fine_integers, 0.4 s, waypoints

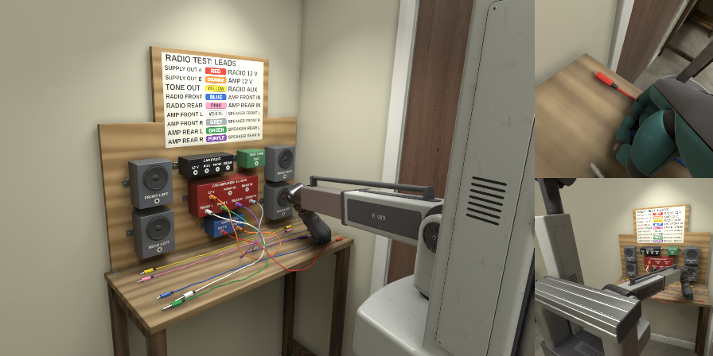R 721 -209 846, 33 -22 -92, -90 -37 -23, 0, tips 19 41 103, 20 51 102, 7 32 74, -8 28 67, -17 30 59. Base. Camera -273 644 1419, 83 -50 -24, -51 -86 2
72116,-20939,84637,-25141,17626,-6298,0,1879,4065,10295,2011,5082,10166,663,3217,7388,-778,2848,6741,-1673,3010,5859,0,0,0

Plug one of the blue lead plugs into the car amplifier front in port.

71765,-21003,84554,-25177,17616,-6321,0,2078,5966,8693,2466,3383,8459,661,3178,7098,-781,2814,6435,-1661,3128,5716,23,3,-2
